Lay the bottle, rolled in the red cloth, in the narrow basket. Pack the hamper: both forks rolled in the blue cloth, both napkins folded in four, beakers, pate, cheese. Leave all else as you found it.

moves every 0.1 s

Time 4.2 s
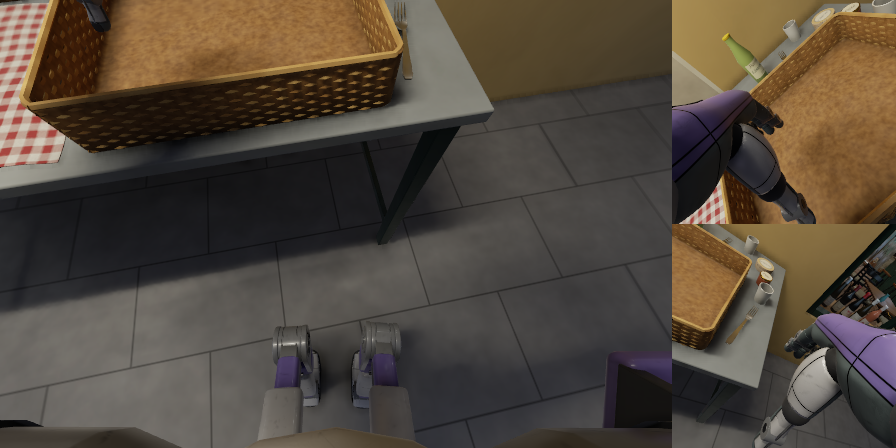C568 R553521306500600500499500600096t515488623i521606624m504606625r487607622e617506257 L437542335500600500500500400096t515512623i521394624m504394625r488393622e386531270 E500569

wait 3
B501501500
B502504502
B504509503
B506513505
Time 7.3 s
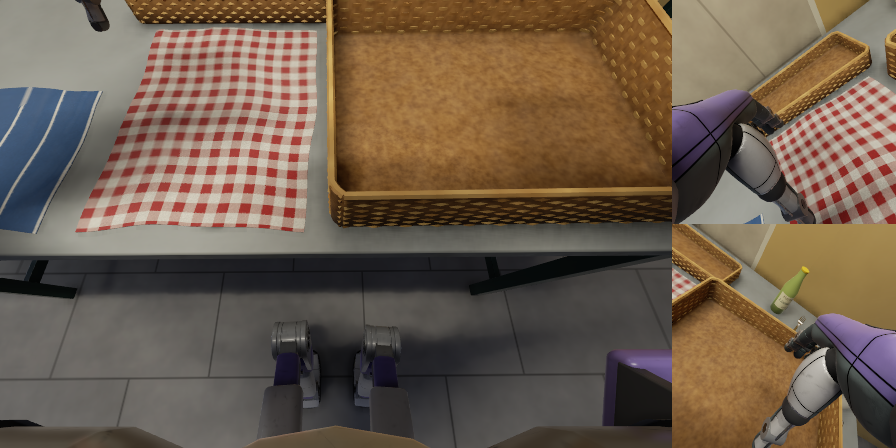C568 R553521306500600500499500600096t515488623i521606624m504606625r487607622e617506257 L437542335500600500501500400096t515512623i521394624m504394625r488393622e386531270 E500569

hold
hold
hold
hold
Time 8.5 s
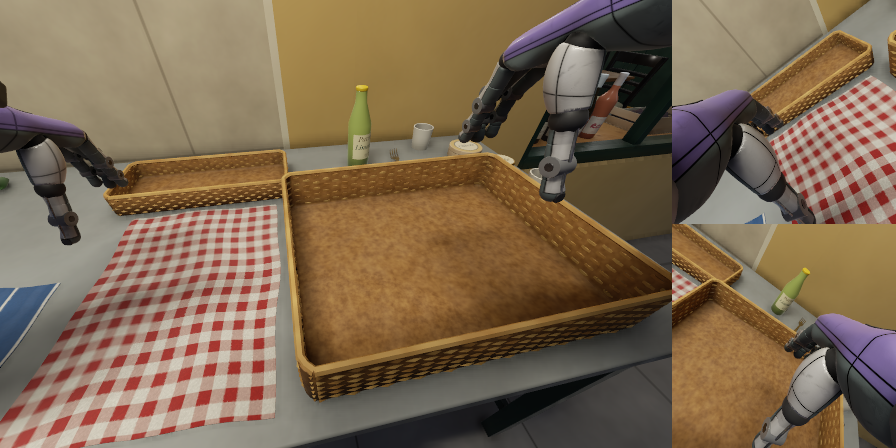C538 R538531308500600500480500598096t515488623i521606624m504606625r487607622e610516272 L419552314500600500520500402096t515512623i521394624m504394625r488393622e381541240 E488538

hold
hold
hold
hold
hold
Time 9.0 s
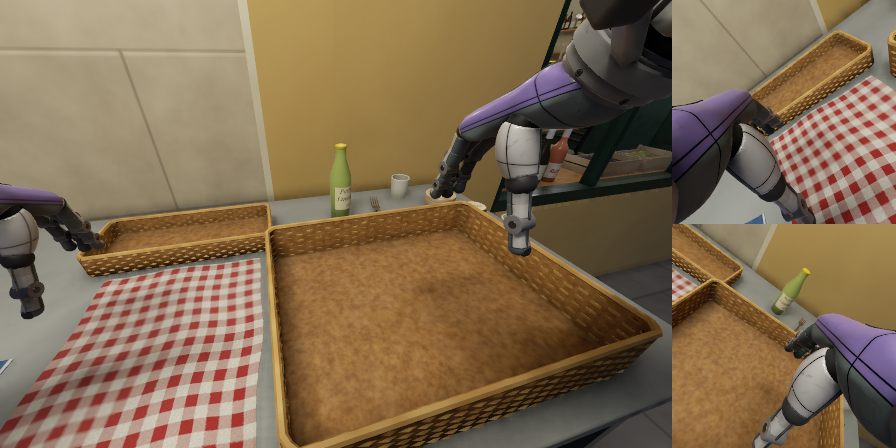C531 R534534309500600500476500597096t515488623i521606624m504606625r487607622e608519276 L415555310500600500524500403096t515512623i521394624m504394625r488393622e380544235 E486532

hold
hold
R499501510502505504500
R498503519503510508500
R497504523504512510500
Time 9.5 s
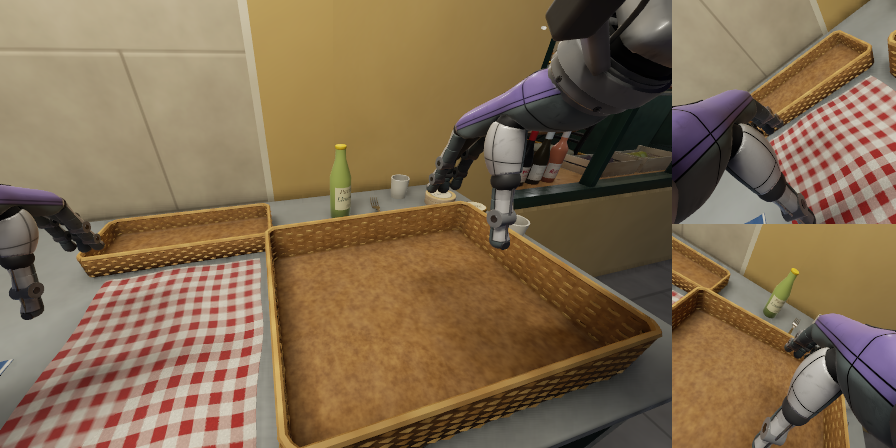C531 R534535314493600503485496599096t515488623i521606624m504606625r487607622e608520276 L415555310500600500524500403096t515512623i521394624m504394625r488393622e380544235 E486532

R497504523504512510500
R497504523504512510500
R497504523505512510500
R497504523505512510500
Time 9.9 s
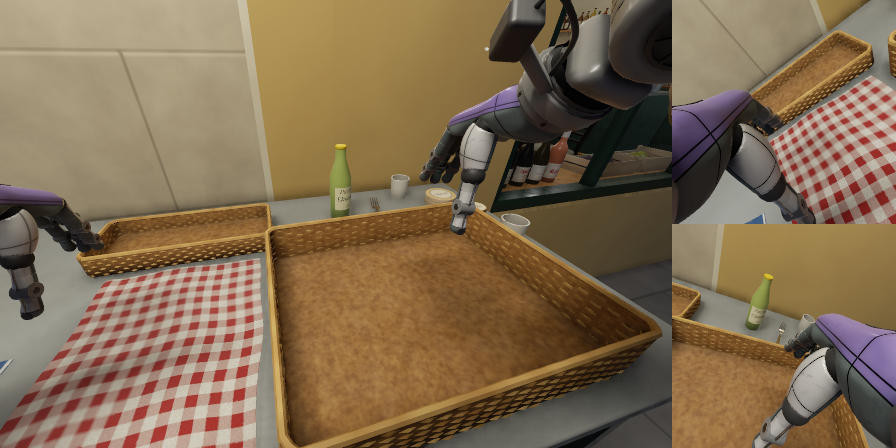C531 R532536325479597512504488599096t515488623i521606624m504606625r487607622e608523277 L415555310500600500524500403096t515512623i521394624m504394625r488393622e380544235 E486532

R497504523504512510500
R497504522504512510500
R497504522505512510500
R496504523505512510500e497501504
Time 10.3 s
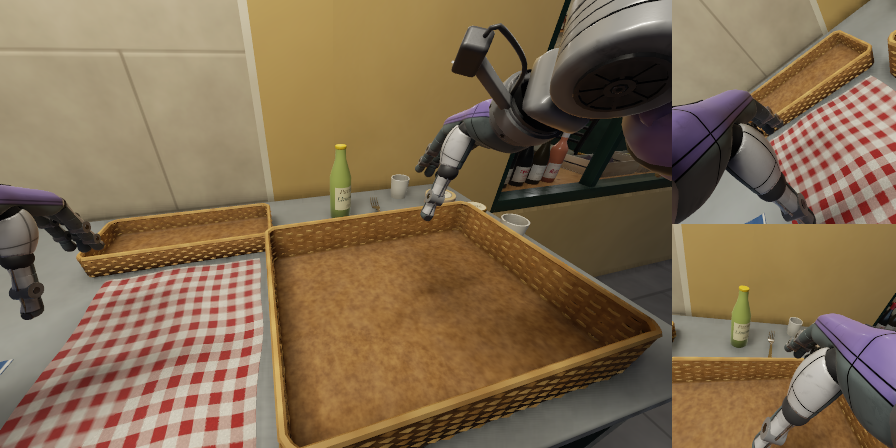C531 R530538335468592523524484596096t515488623i521606624m504606625r487607622e607525279 L415555310500600500524500403096t515512623i521394624m504394625r488393622e380544235 E486532

R496505522504512510500
R497504522504512510500
R497505522504512510500
R496505523504512510500
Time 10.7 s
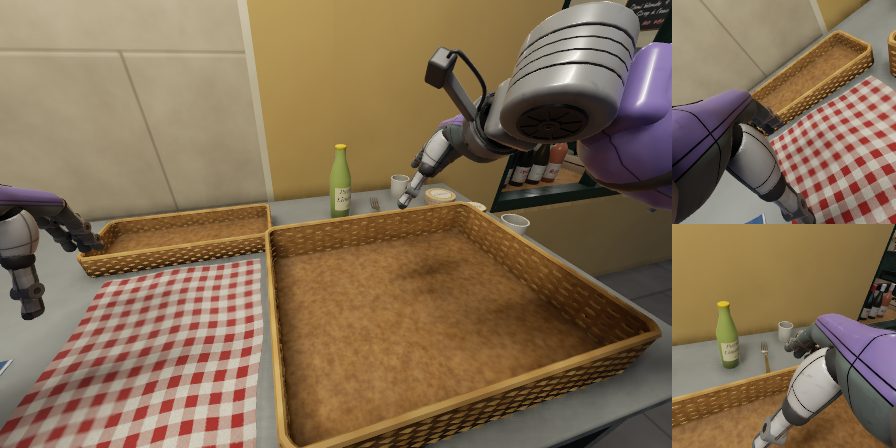C531 R528539345460585535543484589096t515488623i521606624m504606625r487607622e605526282 L415555310500600500524500403096t515512623i521394624m504394625r488393622e380544235 E486532

R496505523504512510500
R495506524505512509500
R494508525505512509500
R492510526504511509500
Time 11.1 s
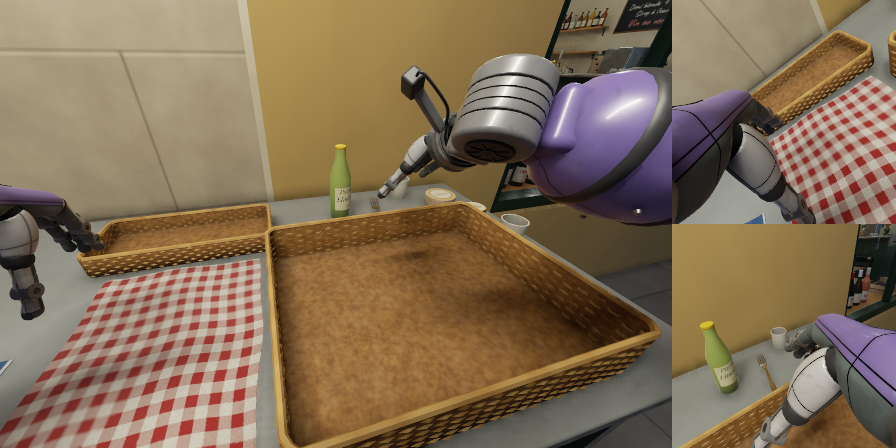C531 R526542357456576547560486579096t515488623i521606624m504606625r487607622e600529287 L415555310500600500524500403096t515512623i521394624m504394625r488393622e380544235 E486532

R492512528503510508500e485505514
R491515531503509508500e482506515
R490515531504509508500e481507515
R489517531504509507500
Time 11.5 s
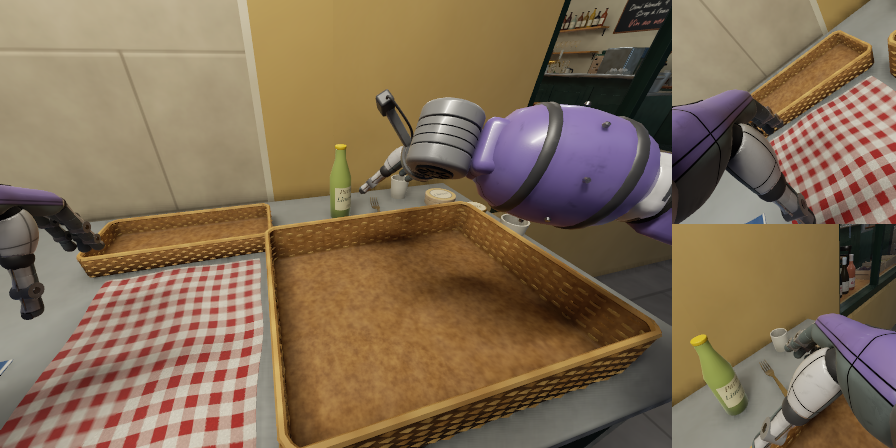C531 R521548370454568557572491569096t515488623i521606624m504606625r487607622e593532293 L415555310500600500524500403096t515512623i521394624m504394625r488393622e380544235 E486532

R489517532503509507500
R489517532503509508500
R489516531504509508500
R488517532504510508500e472510514
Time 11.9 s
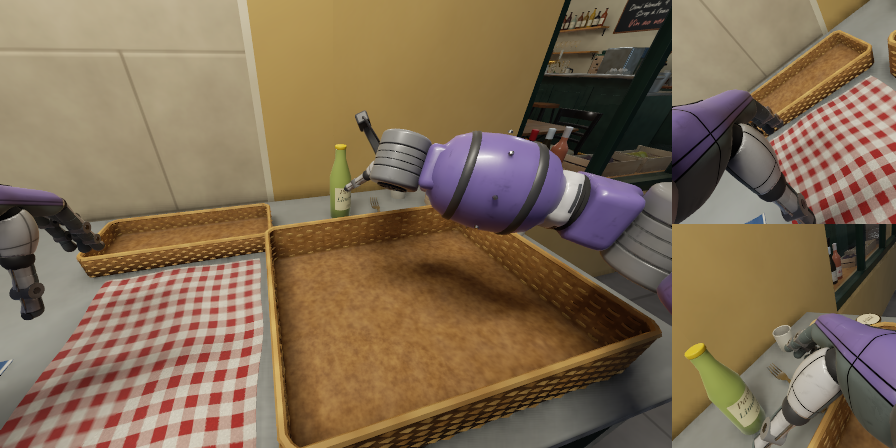C531 R517554383455561565580496560096t515488623i521606624m504606625r487607622e583537300 L415555310500600500524500403096t515512623i521394624m504394625r488393622e380544235 E486532

R489515530503509507500
R493510519502506504500
hold
hold
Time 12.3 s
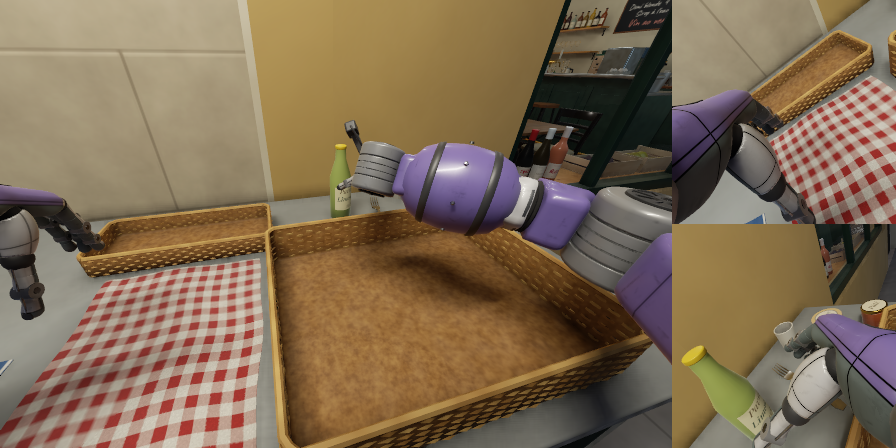C531 R514558392457556571585500552096t515488623i521606624m504606625r487607622e575540303 L415555310500600500524500403096t515512623i521394624m504394625r488393622e380544235 E486532

hold
R494507508
R489514516
R487517520
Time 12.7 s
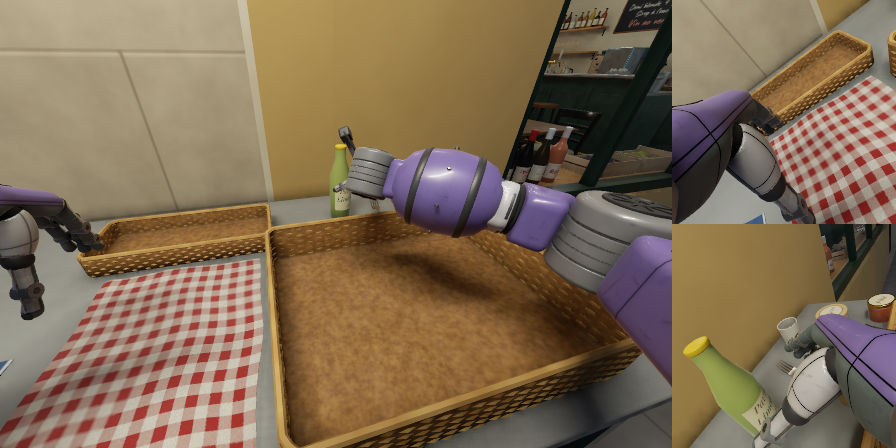C531 R511562396457557571585500552096t515488623i521606624m504606625r487607622e571541304 L415555310500600500524500403096t515512623i521394624m504394625r488393622e380544234 E486532

R488515519
R488515518
R488515518e477505505
R489512516e479502504
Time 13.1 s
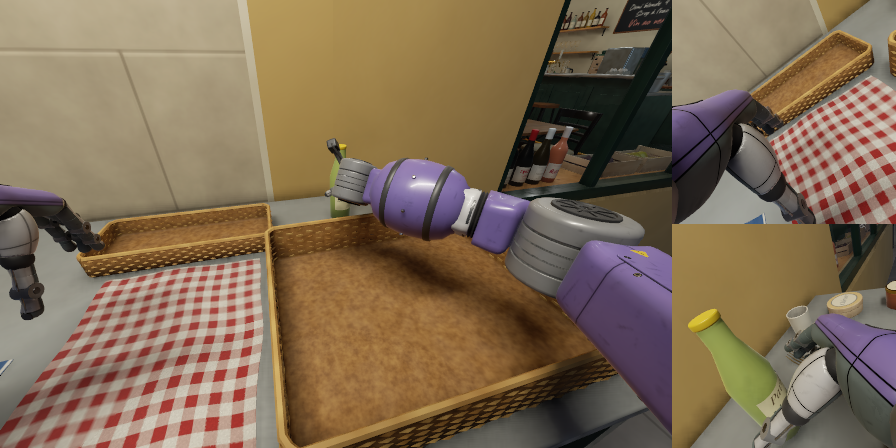C531 R507568403457557570585500552096t515488623i521606624m504606625r487607622e562544307 L415555310500600500524500403096t515512623i521394624m504394625r488393622e380544235 E486531

R491507514e482500503
R492505513
R492505513
R492505512
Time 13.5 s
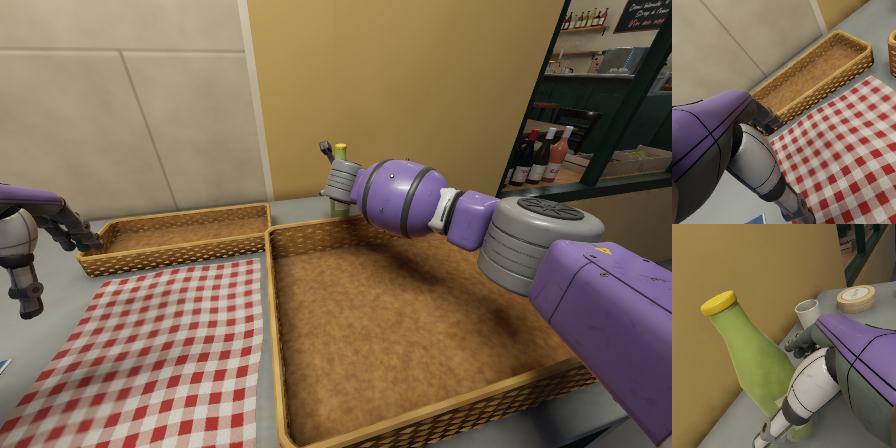C531 R502571410457557570585500552096t515488623i521606624m504606625r487607622e553544308 L415554310500600500524500403096t515512623i521394624m504394625r488393622e380544235 E486532

R492505512
hold
R499501502
hold
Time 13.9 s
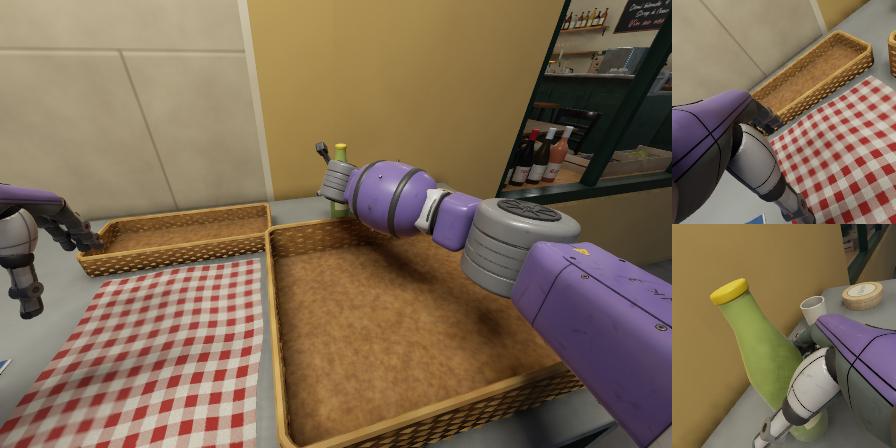C531 R501572412457557571585500552096t515488623i521606624m504606625r487607622e548545308 L415554310500600500524500403096t515512623i521394624m504394625r488393622e380544235 E486532

Rt500502501i500498501m500497500r500497500
Rt500508501i500492501m500492500r500492500
Rt500511501i500489501m500488500r500488500
Rt500512500i500487500m500488500r500488500
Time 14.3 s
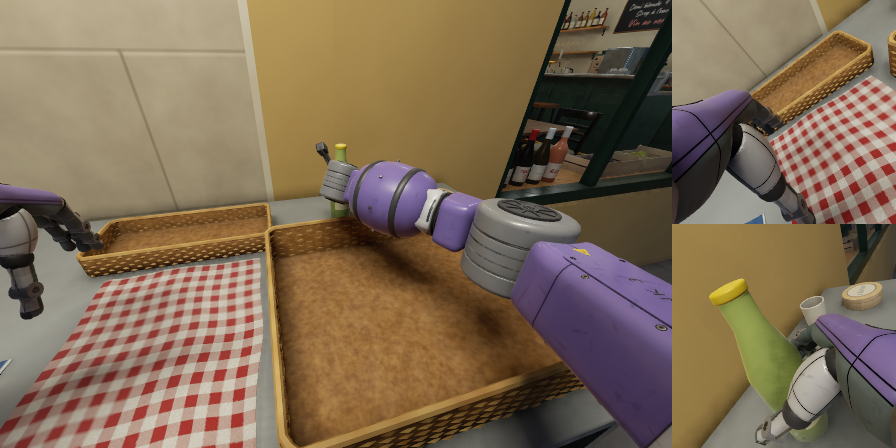C531 R501572412457556571585500552083t515498624i521595626m504596625r488596622e548545308 L415554310500600500524500403096t515512623i521394624m504394625r488393622e380544235 E486532

Rt500512500i500489500m500488500r500488500
Rt500513500i500489500m500488500r500488500
Rt500514500i500488500m500488500r500488500
Rt500511500i500489500m500488500r500489500
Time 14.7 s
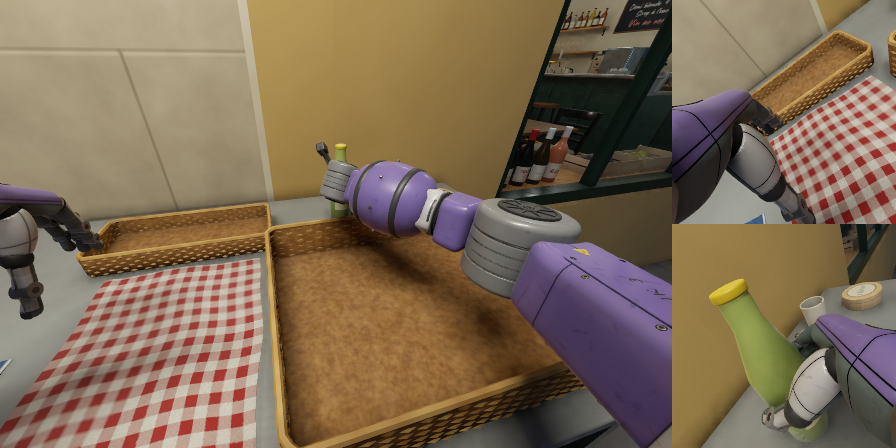C531 R501572412457556571585500552056t515511624i521582626m504583625r488583622e548545308 L415554310500600500524500403096t515512623i521394624m504394625r488393622e380544235 E486532

Rt500510499i500495499m500498499r500496500
Rt502527495i500489498m500495498r500497499
R499500500t503543487i499481496m500491497r500495499
Rt504544486i499478496m500488498r500493499
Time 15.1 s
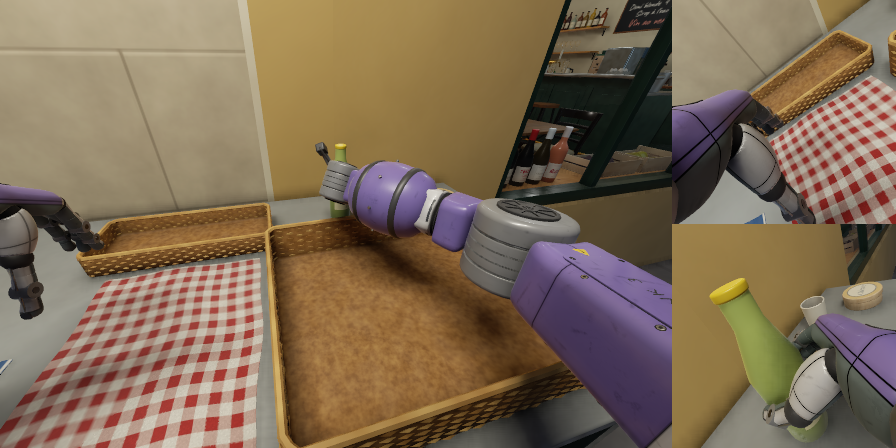C531 R501572412457556571585500552050t516515624i521579625m504581625r487580621e548545308 L415554310500600500524500403096t515512623i521394624m504394625r488393622e380544235 E486532

Rt504545484i499474494m500484497
Rr501493499
Rt503544484
Rt502543486i500475495m501485497
